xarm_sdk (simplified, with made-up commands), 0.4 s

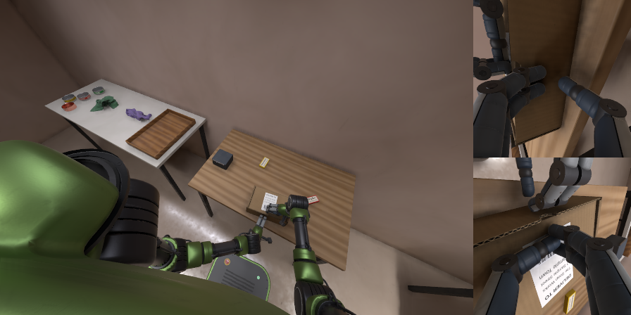R 450 -29 91, -1 67 -74, -1 74 67, 0, tips 0 1 142, 12 4 147, -12 5 146. L 399 -10 43, 88 -8 -46, -46 -1 -89, 15, tips 0 16 146, 12 -16 147, -12 -15 147. Base. Camera 100 29 1007, 55 23 -80, 39 -92 0
right.set_servo_cartesian([449.8, -29.5, 90.9, 137.9, 0.3, -179.2])
right.set_gripper_position(0)
right.move_thumb(0.0, 0.8, 142.0)
right.move_index(11.5, 4.2, 146.7)
right.move_middle(-11.5, 5.1, 146.2)
left.set_servo_cartesian([398.7, -10.2, 43.4, -117.3, -2.5, -94.1])
left.set_gripper_position(98)
left.move_thumb(0.0, 16.3, 145.6)
left.move_index(11.5, -15.7, 146.8)
left.move_middle(-11.5, -15.1, 146.7)
base.move(0.0, 0.0, 0.0)

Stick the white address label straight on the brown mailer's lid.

right.set_servo_cartesian([452.1, -49.0, 129.0, 138.1, 1.3, -178.6])
right.set_gripper_position(211)
right.move_thumb(0.0, -32.6, 145.8)
right.move_index(11.5, 30.5, 147.6)
right.move_middle(-11.5, 29.8, 147.1)
left.set_servo_cartesian([387.5, -3.5, 54.0, -117.3, -2.5, -94.1])
left.set_gripper_position(166)
left.move_thumb(0.0, 24.3, 145.6)
left.move_index(11.5, -23.7, 146.8)
left.move_middle(-11.5, -26.5, 147.0)
